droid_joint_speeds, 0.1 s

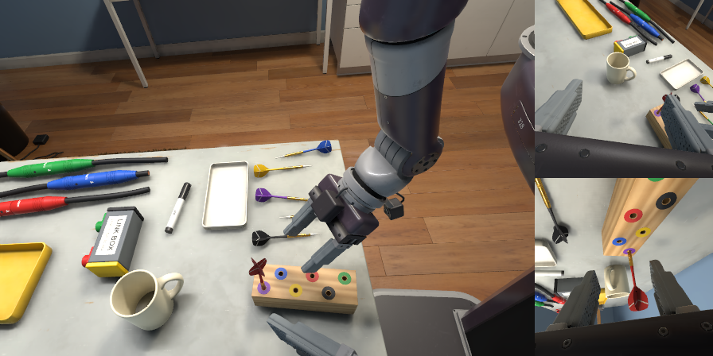R joints -24 44 43 110 -1 -60 0, 399 -34 132, 60 29 -74, -42 91 1, 60. L joints 21 -13 83 93 -64 -51 -165, 447 171 295, 73 -47 -50, -56 -82 -4, 94. Torso joints 796. Camera 403 194 593, 10 -63 -77, -99 -6 -8

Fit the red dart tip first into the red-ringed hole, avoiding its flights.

[-0.10, 0.41, -0.22, -0.56, 0.12, 0.39, -0.02, 0.48, 0.00, 0.00, 0.00, 0.00, 0.00, 0.00, 0.00, 0.00, 0.000]
